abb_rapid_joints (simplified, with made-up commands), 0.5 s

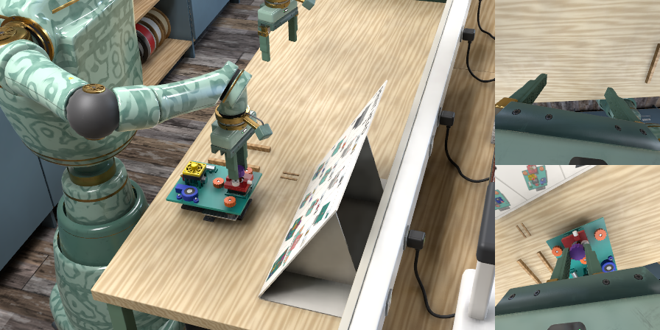R joints 100 33 -105 97 119 -92 100, 489 -151 115, 0 0 -100, -17 -99 0, 27. L joints 95 65 -92 113 121 -105 65, 432 317 151, 1 0 -100, -29 -96 0, 110. Torso joints 357. Base. Camera 973 -1252 1055, -31 73 -61, 94 34 -6
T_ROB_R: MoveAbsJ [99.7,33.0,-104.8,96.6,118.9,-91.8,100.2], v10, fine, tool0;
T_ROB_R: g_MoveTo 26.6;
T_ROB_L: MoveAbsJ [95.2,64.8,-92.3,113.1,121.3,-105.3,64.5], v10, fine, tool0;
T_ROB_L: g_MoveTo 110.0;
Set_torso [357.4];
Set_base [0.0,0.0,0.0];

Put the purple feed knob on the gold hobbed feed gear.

T_ROB_R: MoveAbsJ [99.7,33.0,-104.9,96.7,118.8,-91.7,100.6], v10, fine, tool0;
T_ROB_R: g_MoveTo 41.6;
Set_base [0.0,-0.1,0.0];
